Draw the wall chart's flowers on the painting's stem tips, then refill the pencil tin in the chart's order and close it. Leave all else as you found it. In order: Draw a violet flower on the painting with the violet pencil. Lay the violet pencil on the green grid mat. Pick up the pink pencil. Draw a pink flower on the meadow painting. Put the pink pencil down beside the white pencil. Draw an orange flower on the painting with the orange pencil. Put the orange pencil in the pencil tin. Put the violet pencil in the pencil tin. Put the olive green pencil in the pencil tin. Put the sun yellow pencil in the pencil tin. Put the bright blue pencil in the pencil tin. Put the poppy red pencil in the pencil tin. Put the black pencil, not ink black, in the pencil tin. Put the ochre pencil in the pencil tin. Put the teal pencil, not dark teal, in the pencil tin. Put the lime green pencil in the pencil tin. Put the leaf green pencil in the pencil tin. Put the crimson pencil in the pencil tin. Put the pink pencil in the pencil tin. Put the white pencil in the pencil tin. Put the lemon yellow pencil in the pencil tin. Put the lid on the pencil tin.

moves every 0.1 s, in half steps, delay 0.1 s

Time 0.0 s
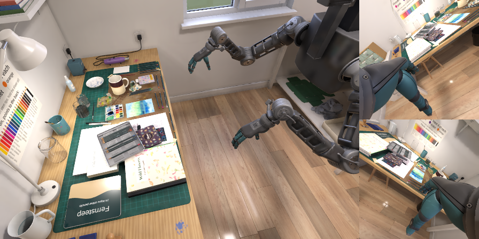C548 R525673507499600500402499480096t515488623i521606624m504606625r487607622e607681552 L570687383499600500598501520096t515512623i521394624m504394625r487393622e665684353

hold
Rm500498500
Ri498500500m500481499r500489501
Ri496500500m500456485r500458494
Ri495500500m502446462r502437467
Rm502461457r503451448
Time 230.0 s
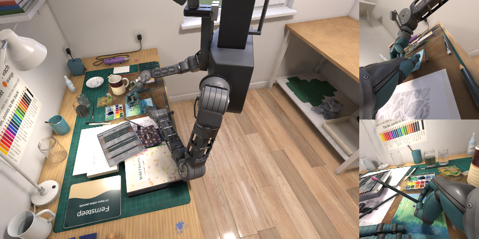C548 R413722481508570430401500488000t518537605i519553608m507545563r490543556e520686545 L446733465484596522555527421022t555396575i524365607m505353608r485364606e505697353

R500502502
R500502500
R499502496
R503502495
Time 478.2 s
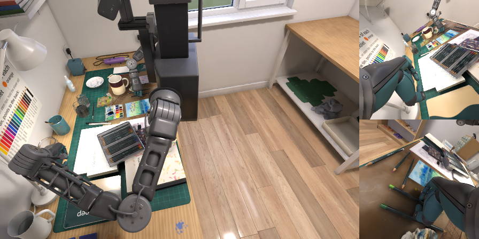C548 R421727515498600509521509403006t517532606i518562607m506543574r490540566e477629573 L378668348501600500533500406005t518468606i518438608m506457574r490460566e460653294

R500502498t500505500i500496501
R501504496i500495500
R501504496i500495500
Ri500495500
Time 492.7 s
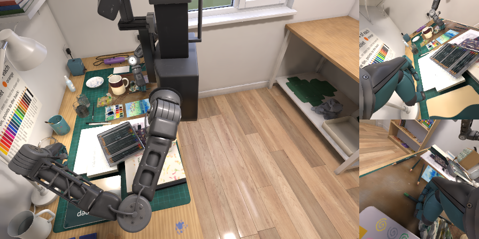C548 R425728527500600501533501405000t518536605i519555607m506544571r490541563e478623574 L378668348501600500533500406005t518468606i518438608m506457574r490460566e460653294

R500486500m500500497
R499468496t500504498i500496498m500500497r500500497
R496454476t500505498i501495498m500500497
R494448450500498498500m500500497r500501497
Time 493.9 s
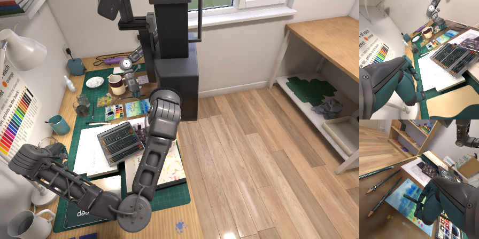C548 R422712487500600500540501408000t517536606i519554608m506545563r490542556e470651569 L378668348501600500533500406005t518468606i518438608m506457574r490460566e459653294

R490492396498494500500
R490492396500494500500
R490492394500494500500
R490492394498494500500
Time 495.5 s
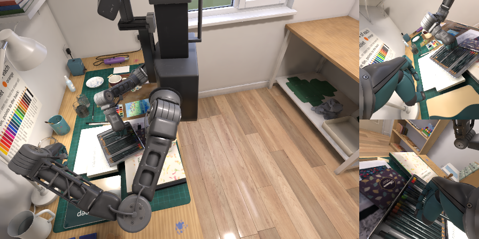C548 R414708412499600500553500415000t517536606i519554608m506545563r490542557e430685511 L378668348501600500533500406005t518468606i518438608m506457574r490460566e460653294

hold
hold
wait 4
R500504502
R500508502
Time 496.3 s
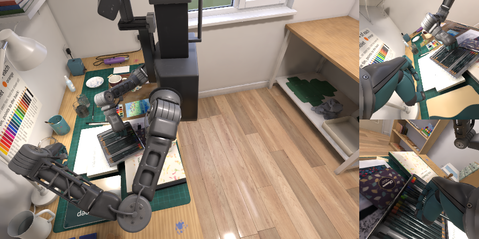C548 R414708412499600499553500415000t517536606i519554608m506545563r490542556e430685512 L378668348501600500533500406005t518468606i518438608m506457574r490460566e460653294

R500510500500498500500
R500510500
R500510500
R500512500
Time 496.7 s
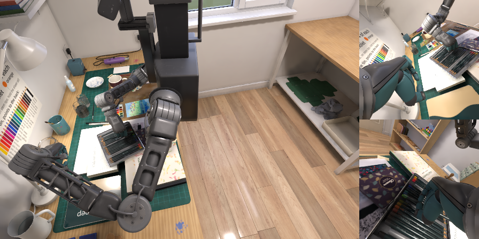C548 R414711412499600499554500416000t517536606i519554608m506545563r490542556e431686512 L378668348501600500533500406005t518468606i518438608m506457574r490460566e460653294

R500510500
R500508500
R500508500
R500508500
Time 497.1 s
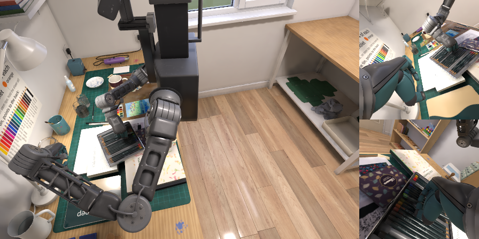C548 R414712412499600499554500416000t517536606i519554608m506545563r490542556e431686512 L378668348501600500533500406005t518468606i518438608m506457574r490460566e460653294

R500506500
R500506500
R500508500
R500508500
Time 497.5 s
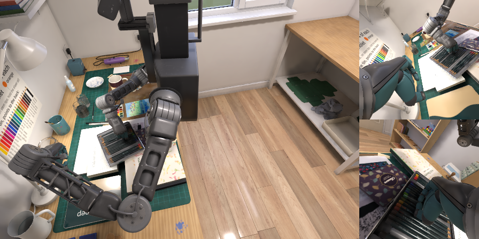C548 R414714412499600499554500416000t517536606i519554608m506545563r490542556e432687512 L378668348501600500533500406005t518468606i518438608m506457574r490460566e460653294

R500506500
R500506500t501505498i502493496r500501499
R500500500
hold
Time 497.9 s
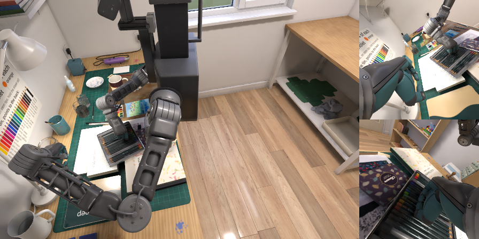C548 R414715412499600499554500416000t518536606i520554608m506545563r490543556e432687512 L378668348501600500533500406005t518468606i518438608m506457574r490460566e460653294

hold
hold
hold
hold
R500498502
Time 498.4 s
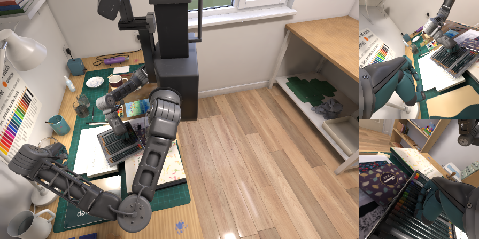C548 R414715412499600499554500416000t518536606i521554608m506545563r490543556e432687512 L378668348501600500533500406005t518468606i518438608m506457574r490460566e460653294

hold
hold
hold
hold
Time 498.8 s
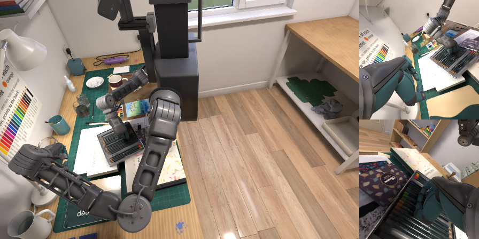C548 R414715413499600499554500416000t518536606i521554608m506545563r490543556e432687512 L378668348501600500533500406005t518468606i518438608m506457574r490460566e460653294

Rt500503499i499497498
Rt500501500i500499500
Rt500498500i500502500
Rt500495500i500504500
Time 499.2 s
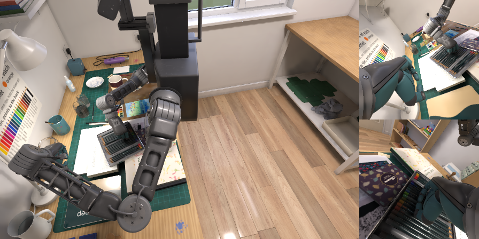C548 R414715413499600499554500416000t518536606i520554608m506545563r490543556e432687512 L378668348501600500533500406005t518468606i518438608m506457574r490460566e460653294

Rt500494501i500508500m500499503r500499502
Rt500498500i499506500m500500506r500499505
Ri498504500m500500506r500499505
Rm500500506r500499505
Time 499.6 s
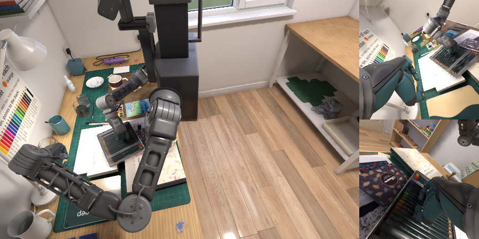C548 R414715413499600499554500416006t518532606i519562608m506544568r490542560e432687512 L378668348501600500533500406005t518468606i518438608m506457574r490460566e460653294

Rm500499505r500499505
Rm500499504r500499504
Rm500500502r500499503
Rm500500501
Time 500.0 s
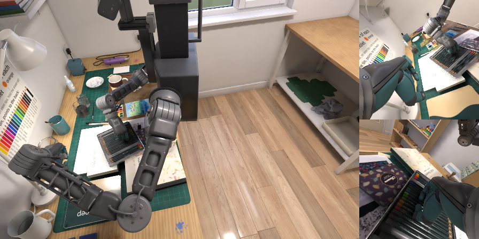C548 R414715413499600499554500416006t518532606i518562608m506543574r490540566e432687512 L378668348501600500533500406005t518468606i518438608m506457574r490460566e460653294

hold
R500490500
R500474500
R500464498
R500466498
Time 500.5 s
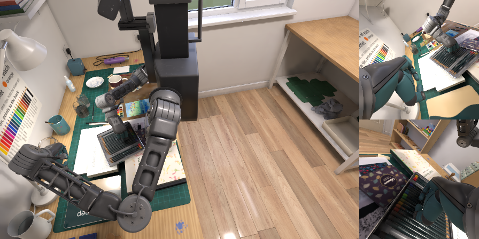C548 R414710413499600499554500416006t518532606i518562608m506543574r490540566e430686512 L378668348501600500533500406005t518468606i518438608m506457574r490460566e460653294

R500476500
R500488500
hold
hold
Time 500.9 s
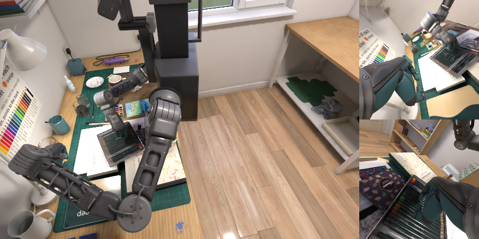C548 R414707412499600499554500416006t518532606i518562608m506543574r490540566e429685512 L378668348501600500533500406005t518468606i518438608m506457574r490460566e460653294

hold
B498500498
B492499491
B484496480
B475494468
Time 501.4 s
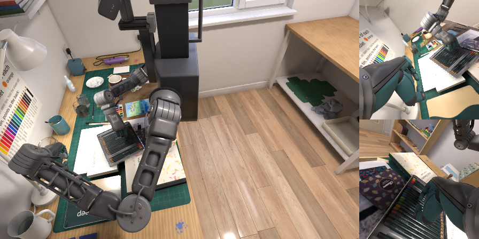C548 R417707415499600499551500414006t518532606i518562608m506543574r490540566e435685514 L379667351501600500531500405005t518468606i518438608m506457574r490460566e459653296

B466493458
B458490449
B451485441
B446481434
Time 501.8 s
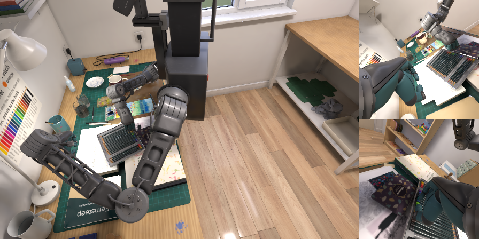C548 R430707427499600499541500409006t518532606i518562608m506543574r490540566e464685525 L384667369501600500519500402005t518468606i518438608m506457574r490460566e457653306

B442477429
B439473425
B438468422
B439464420
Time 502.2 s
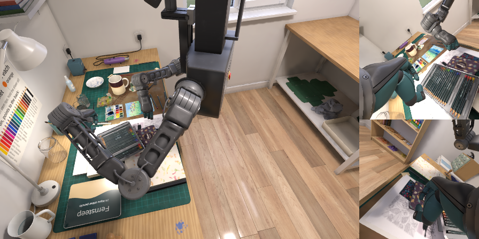C548 R461707452499600500518500402006t518532606i518562608m506543574r490540566e512685538 L403668406501600499495499400005t518468606i518438608m506457574r490460566e458653326

R501500504 B441460420
B445458422
B451458426
B457459431
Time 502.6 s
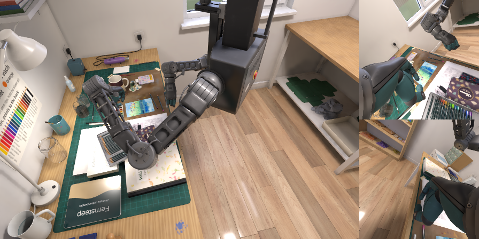C548 R495707476499600500495500400006t518532606i518562608m506543574r490540566e564685548 L428668444501600499472500404005t518468606i518438608m506457574r490460566e463653353

B464460438
B470464445
B476469453
B482475463
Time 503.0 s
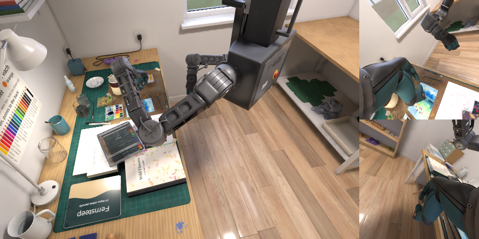C548 R519707490499600500480500402006t518532606i518562608m506543574r490540566e602685551 L448668469501600499458500409005t518468606i518438608m506457574r490460566e469653376

B488482473
B493489484
hold
hold
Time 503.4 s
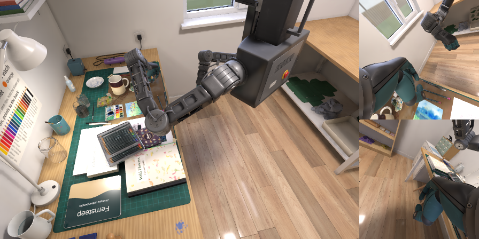C548 R530707496499600500473500404006t518532606i518562608m506543574r490540566e614685551 L458668481500600499452500412005t518468606i518438608m506457574r490460566e472653384

hold
hold
hold
hold
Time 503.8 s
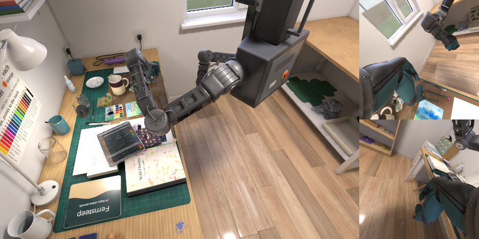C548 R529707496499600500473500404006t518532606i518562608m506543574r490540566e613685551 L457668480500600499452500412005t518468606i518438608m506457574r490460566e471653384

hold
R501484504 L498506502500502500500
R506470511500504500500 L497516507500506500500
R520460535500510500500 L494528511502510500500
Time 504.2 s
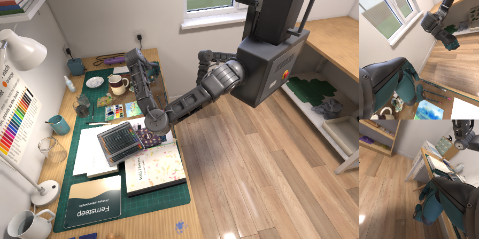C548 R529705497498600500473500404006t518532606i518562608m506543574r490540566e613684552 L457669480500600499451500413005t518468606i518438608m506457574r490460566e471654385

R534458560500516500500 L492536513502514500500
R545458578500522498500 L490544516502516498500
R548460586500524498500 L489546518502518498500
R548462590500526500500 L489546518502518500500
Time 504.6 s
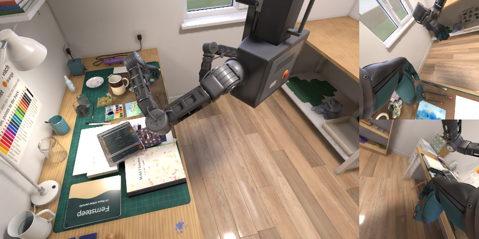C548 R537696510499600500460500408006t518532606i518562608m506543574r490540566e625680559 L455676483502600501442502418005t518468606i518438608m506457574r490460566e472659390

R548462590500526500500 L489546518502518500500
R550464589500524498500 L488546516502518500500
R550464589500524498500 L489546518502518500500
R548466590500526498500 L489546518502518500500
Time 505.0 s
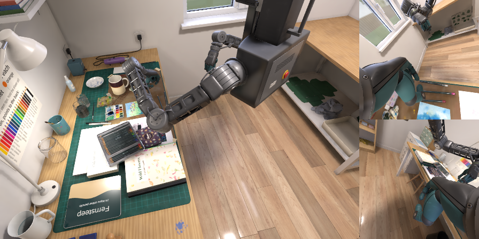C548 R549687531499600500442500418006t518532606i518562608m506543574r490540566e642674564 L452687488502600502431503428005t518468606i518438608m506457574r490460566e472664396

R548466590500526500500 L489546518502518498500
R551466591500526500500 L488546516502518498500
R551466591500526500500 L488546516502518500500
R551466591500526498500 L488548516502518500500
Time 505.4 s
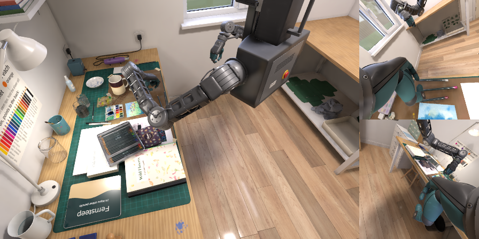C548 R558681547499600500429499429006t518532606i518562608m506543574r490540566e658665566 L450696491504600503423505437005t518468606i518438608m506457574r490460566e472667404

R548466590502524498500 L487548518502518498500
R549466592502524500500 L487548518500518498500
R551466591500526500500 L489548518500518500500
R551466591500526498500 L488546516502518500500
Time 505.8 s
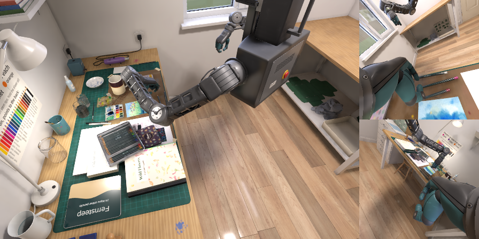C548 R569674567499600500418500443006t518532606i518562608m506543574r490540566e670656565 L448706495506600503415507448005t518468606i518438608m506457574r490460566e472669413

R548468588500526498500 L488546516502518500500
R543474578500522500500 L488542514502514498500
R537480567500518500500 L492536511500510500500
R525492545500512500500 L495526505500506500500
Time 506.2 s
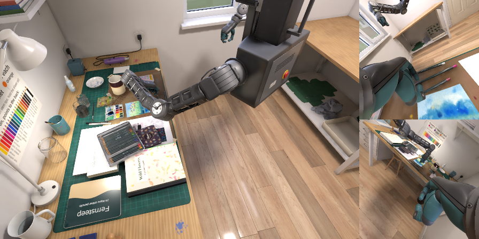C548 R578668584500600500409500459006t518532606i518562608m506543574r490540566e677649564 L445716498508600504410509458005t518468606i518438608m506457574r490460566e473670421

R514502526502508500500 L498516502500504500500
R505506509 L498508500
hold
hold
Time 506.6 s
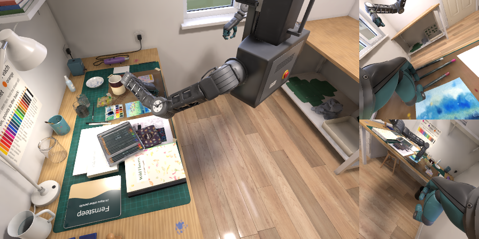C548 R581668589500600500407500463006t518532606i518562608m506543574r490540566e678648563 L445719499508600504409509460005t518468606i518438608m506457574r490460566e473670423

R500500500 L500500500
hold
L500504502
L501508504
L501510504
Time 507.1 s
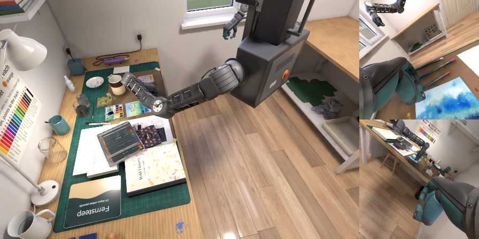C548 R581668589500600500407500463006t518532606i518562608m506543574r490540566e678648563 L445720499508600503409509460005t518468606i518438608m506457574r490460566e473670423

L503512504
L503512504500502500500
L501512504
L501510504
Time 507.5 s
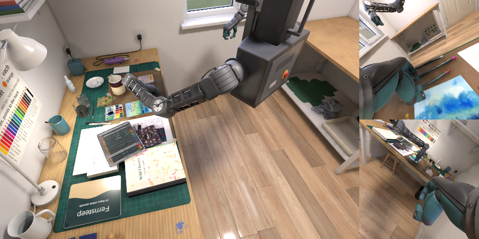C548 R581668589500600500407500463006t518532606i518562608m506543574r490540566e678648564 L446722500508600503408509461005t518468606i518438608m506457574r490460566e474671425

L500510502
L500510500
L500510500
L500512500
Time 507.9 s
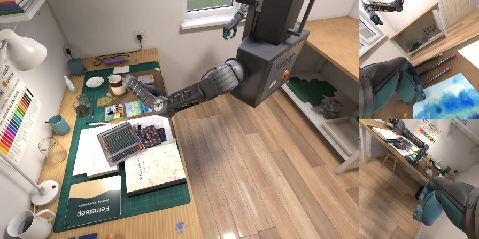C548 R581668589500600500407500463006t518532606i518562608m506543574r490540566e678648564 L446724500508600503408509461005t518468606i518438608m506457574r490460566e474671425

L500512500
L500512500
L500510500
L500510500
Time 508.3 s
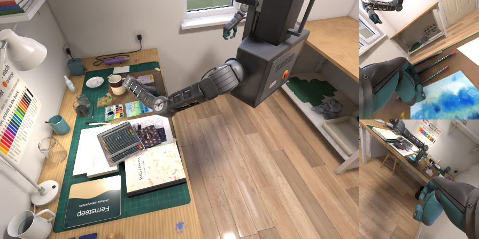C548 R581668589500600500407500463006t518532606i518562608m506543574r490540566e678648564 L446727500508600504408509461005t518468606i518438608m506457574r490460566e474672426

L500500500
Lt499500502
hold
hold
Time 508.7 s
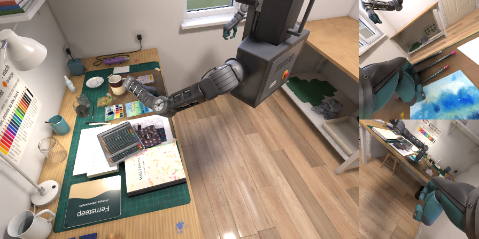C548 R581668589500600500407500463006t518532606i518562608m506543574r490540566e678648563 L446727500508600503408509461004t518467607i518438608m506457574r490460566e474672426

Lt500501500
hold
hold
hold
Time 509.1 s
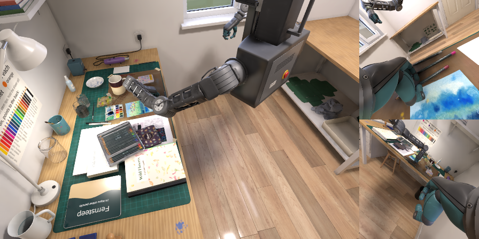C548 R581668589500600500407500463006t518532606i518562608m506543574r490540566e678648563 L446727500508600503408509461004t518468606i518438608m506457574r490460566e474672426

hold
L498502498t500496501i501505500
L496504499
Li500505500
Lt500498500i500505500
Lt500501500i500500499
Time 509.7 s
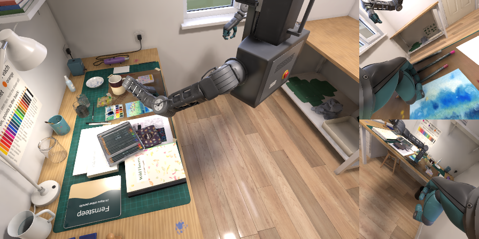C548 R581668589500600500407500463006t518532606i518562608m506543574r490540566e678648564 L445727500508600504408509461000t518463606i519443608m506457574r490460566e474672426

Lt500501499i501503498m500500499
Lt500498499i501505498m500500497r500500498
Lt500498499r500500497
L500498498m500500497r500500497
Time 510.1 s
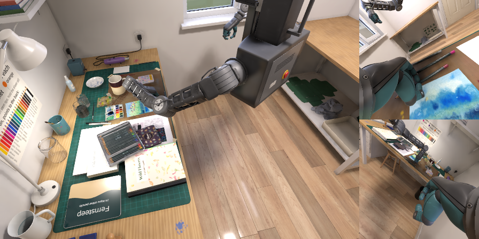C548 R581668589500600500407500463006t518532606i518562608m506543574r490540566e678648563 L445727500508600503408509461000t518464605i519445608m506457572r490460565e474672426

L499486494500498500500t500497499m500500497r500500497
L498474488500494500500i500504498m500500497
L491466467500486502500t500496499i500505498m500500497r500499498
L485468442500474502500t501495498i501505497m500500497r500499498
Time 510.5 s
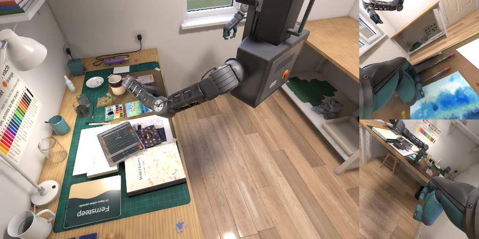C548 R581667589500600500407500463006t518532606i518562608m506543574r490540566e678648563 L445723498508600504410508458000t517464606i519446608m507457569r490460561e474672421

L480472424500466500500t501494498i501506497m500500497r500499497
L479476418498464500500
L479478418498464502500t501493497i502507496m500499498r500499498
L479480418500464502500
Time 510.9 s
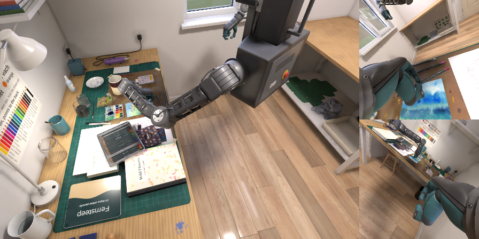C548 R581668589500600500407500463006t518532606i518562608m506543574r490540566e678648563 L440717483505600504422507438000t518464606i519446608m507457566r490458558e475670399

L479482416500464500500
L477482417498464500500i500507496m500499498r500499498
L477480419498462500500
L479482418498462502500
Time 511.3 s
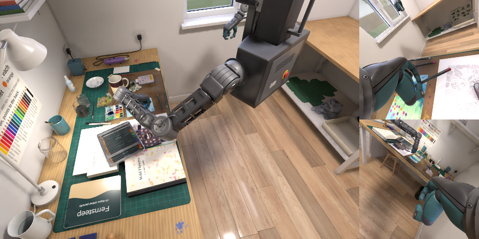C548 R581667589500600500407500463006t518532606i518562608m506543574r490540566e678648563 L435713463503600505444505417000t518464606i520446609m507455563r490457556e479663379

L479482418498464502500
L479482420498466500500e541484437
L479484420500464500500e551510450
L479486418498464500500e554516455
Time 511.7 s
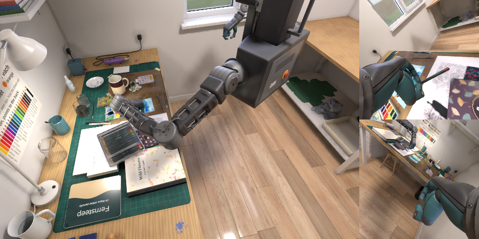C548 R581668589500600500407500463006t518532606i518562608m506543574r490540566e678648563 L431709448501600504465504407000t518464606i519446609m507455563r490457555e487658365

L479482416496464501500
L477482417498464500500
L477482419498462500500
L477484419496462501500
